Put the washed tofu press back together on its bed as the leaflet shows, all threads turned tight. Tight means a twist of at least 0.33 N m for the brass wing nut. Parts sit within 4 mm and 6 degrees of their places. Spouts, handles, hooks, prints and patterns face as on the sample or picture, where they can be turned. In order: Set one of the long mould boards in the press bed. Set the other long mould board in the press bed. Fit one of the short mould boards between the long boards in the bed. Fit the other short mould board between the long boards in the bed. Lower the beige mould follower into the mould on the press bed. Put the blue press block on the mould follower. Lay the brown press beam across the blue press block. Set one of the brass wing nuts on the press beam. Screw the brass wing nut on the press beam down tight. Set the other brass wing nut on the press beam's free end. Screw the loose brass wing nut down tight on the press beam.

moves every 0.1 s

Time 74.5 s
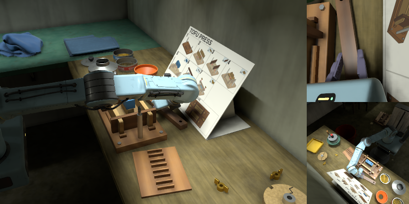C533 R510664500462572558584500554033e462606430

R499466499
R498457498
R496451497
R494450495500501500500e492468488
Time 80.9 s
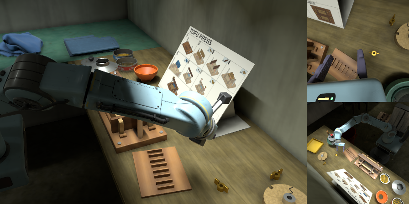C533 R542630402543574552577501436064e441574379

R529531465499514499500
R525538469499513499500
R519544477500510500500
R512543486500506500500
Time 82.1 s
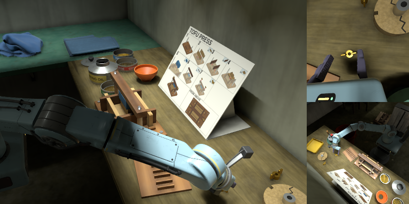C533 R554657386553574541561500421064e449597379

hold
R502507503500501500500
R503514505500503500500e502508499
R503518505500503500500
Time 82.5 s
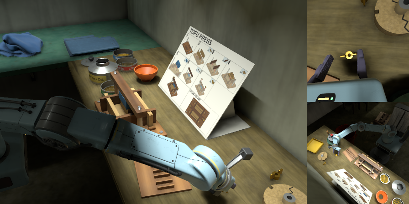C533 R555660388554574540560500420064e450598379

R501517502
R499515502
R499511502
R499506502
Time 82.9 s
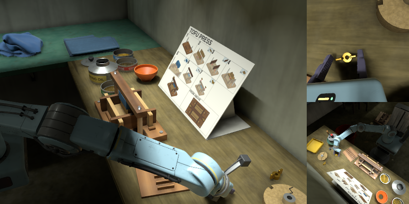C533 R555666388555574539559500419064e450601378

R499503502
R499501501
hold
hold
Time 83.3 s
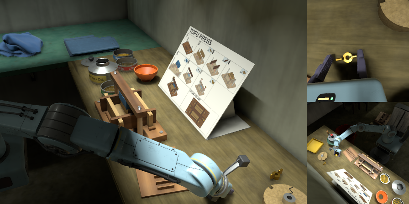C533 R554667389555574539559500419064e450601378

R500500500500500500460
R500500500500500500460
R500500500500500500460
R500500500500500500460
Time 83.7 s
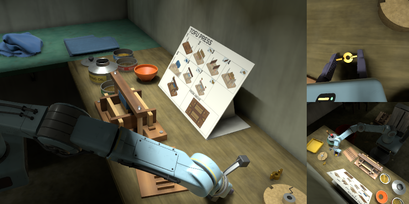C533 R554667389555574539559500419049e450601378

R500500500500500500490
R500500500500500500490
R500500500500500500490
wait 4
R500491500
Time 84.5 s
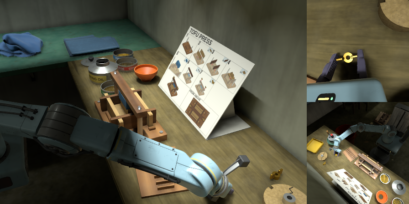C533 R554667389555574539559500419048e450601378

R499480501
R497466504
R495457507500498500500
R490453514500496500500
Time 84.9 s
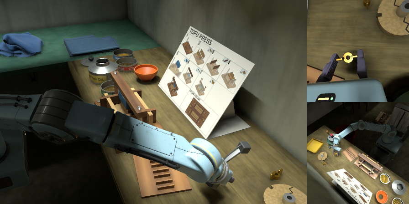C533 R553653391554574540559500420048e448591379

R485453521500495500500
R480457528500494500500
R477463532500493500500
R475471536500492501500e483468503
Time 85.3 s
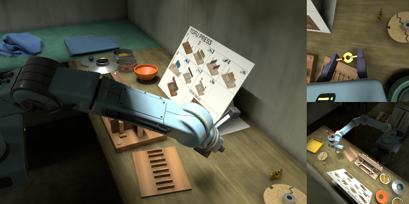C533 R545635402551574544566499425048e441573382

R473476538500491501500e483472503
R470480541500490500500
R469484543501490500500
R469488543501490500500
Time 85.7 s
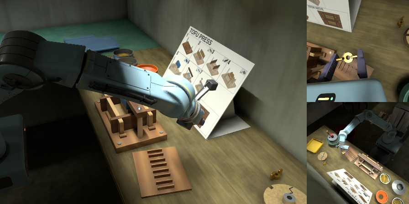C533 R533626420544574551576499435048e434561384

R469490543500490500500
R468492544500490500500
R469495543500490501500e491486508
R469497542500490500500e493489507
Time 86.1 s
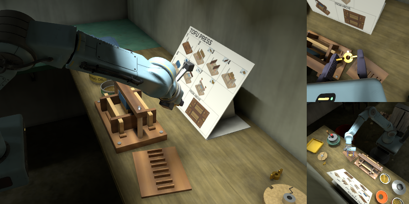C533 R519623439536574557585500447048e429553388

R468498544500490500500e494489509
R467499545500490500500e495490512
R469500543500490500500e497492512
R468500544500490500500e498493513
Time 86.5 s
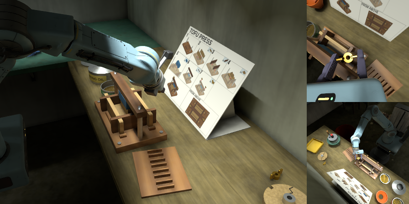C533 R505622459527574561592499461048e427549393

R468500543500490501500
R468500543500490501500
R468500543500490500500
R467500544500490500500
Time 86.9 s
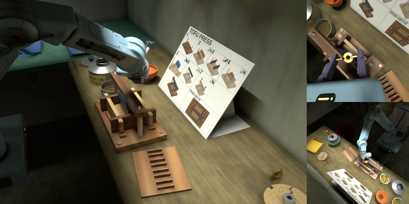C533 R493623475519574564596499473048e427546400

R468501543500490500500
R468501543500490500500e505500518
R468502542500490500500
R470503540500491500500
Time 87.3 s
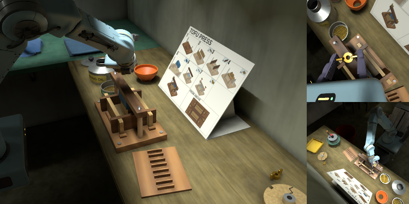C533 R477623497508574566599499489048e428545409

R472503538500491500500
R480506526500494501500
R490508513501497501500
R496505505
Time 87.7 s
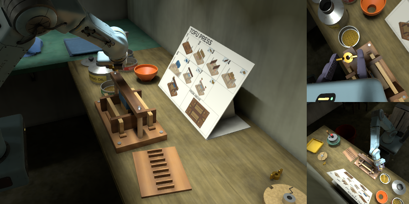C533 R469626509501574567600500499048e431546416

hold
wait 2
R500500500
hold
hold
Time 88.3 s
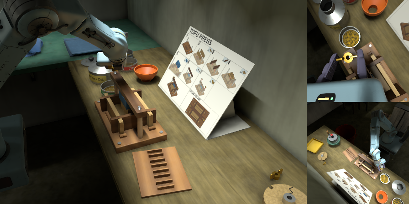C533 R468626510501574567600500499048e431546416

R501502500499500499500
R501504501
R500505501
R500505500
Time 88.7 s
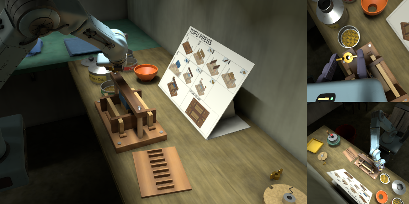C533 R469628510501575567600499499048e431546417

R500504499
R501503499500502500500
R501502499500507500500
R501500498500512499500
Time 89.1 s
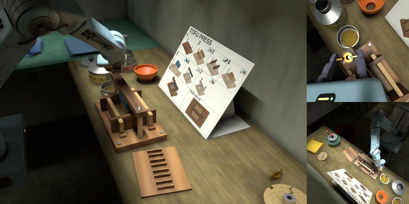C533 R469629509506574566600500492048e431546417

R501500498500515499500
R501500498500515499500
R500500498500512499500
R500500499500508499500
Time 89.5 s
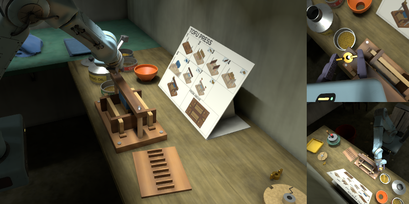C533 R469629508519575564596499472048e425541420

R500500500500504499500
hold
hold
R501500501500500499515
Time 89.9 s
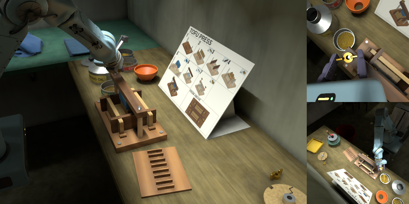C533 R469629507520574564595499470049e424540421

R501499501
R502497501498500500500
R502496501495500501500
R502498502491500503500
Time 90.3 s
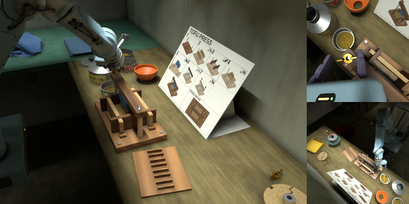C533 R470628508520578560595499470064e422538425

R502500503487501505500
R502500504484501505500
R502499504483501505500e487498536
R501499503483501506500e492502531
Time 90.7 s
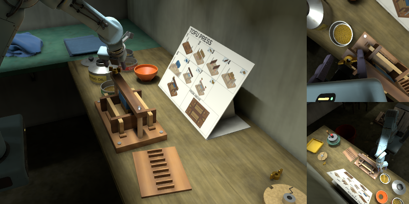C533 R471627509513591540595500469064e415536441

R498500503483501506500
R494500505483500505500
R492500504482500505500
R492500504483500505500
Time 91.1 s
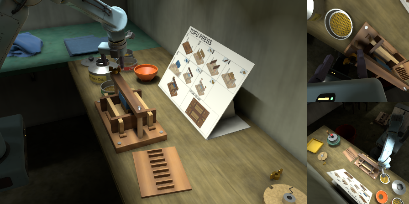C533 R468627511506598518595500469064e413538454

R493500504485500504500
R494500503488500503500
R497500500493500502488
R503501489497497501500
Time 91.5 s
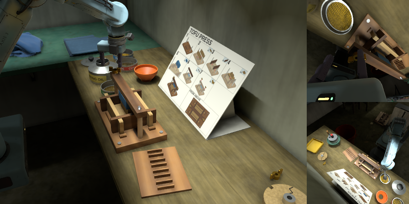C533 R466627512500600500595500470061e413541461

R507501478499495501500
R498500474500494500500
R486500476500494500500
R476499486500494500500
